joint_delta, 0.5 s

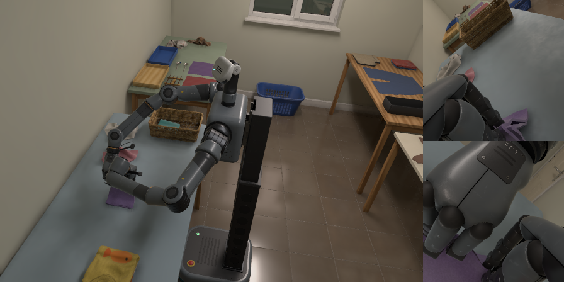R joints 92 9 -121 48 -8 36 102, 563 192 914, 1 0 -100, -1 100 0, 0, tips 17 32 123, 24 48 124, 6 48 125, -13 47 121. L joints 23 63 -36 95 -79 64 111, 470 188 912, 0 -1 -100, -10 100 -1, 3, tips 16 -32 124, 24 -50 125, 6 -53 125, -13 -48 121. Torso joints 712. Base. Camera -18 1423 2098, 7 -82 -57, -98 -15 9

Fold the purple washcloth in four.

R553472499475512529558500t504530488i499483492m500490495r500500500 L493557547515560546478497t505465485i498519491m500511495r500501499 B500500500
